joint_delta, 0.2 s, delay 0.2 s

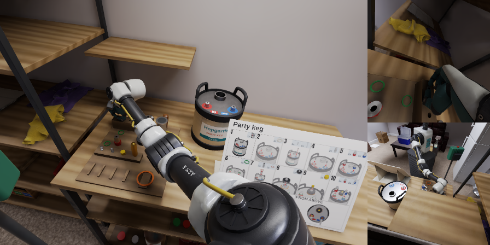R joints 53 26 54 29 -67 -18, 661 -459 54, 4 0 -100, 100 3 4, 3, tips 18 34 106, 18 59 107, 7 44 69, -10 41 62, -21 40 56. Torso joints 282. Base. Head -56 38. Camera 83 -76 609, 38 -65 -65, -83 -56 7

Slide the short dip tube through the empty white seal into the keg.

R498502513500490505498t500500499i500498499m500500499r500500500l500501499 B500500500
